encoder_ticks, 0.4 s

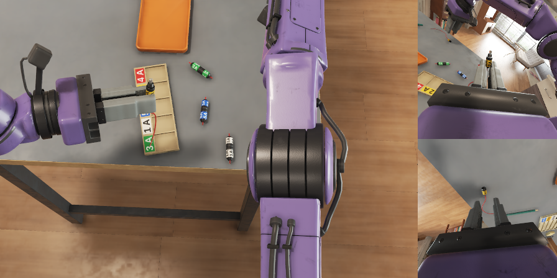R joints 115 5 -17 33 36 -82 33, 719 -366 73, 23 -8 -97, 38 93 1, 28. L joints 114 31 64 103 45 -22 91, 503 -111 169, 12 -98 -15, -92 -17 36, 11. Torso joints 576. Camera 200 -170 769, 36 -4 -93, -11 -99 0
3356,2100,1849,2421,2455,1117,2420,28,3343,2405,2780,3223,2557,1793,3089,11,576

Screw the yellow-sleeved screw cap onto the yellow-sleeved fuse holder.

3312,2106,1841,2386,2446,1142,2429,28,3343,2405,2780,3222,2557,1792,3090,0,576
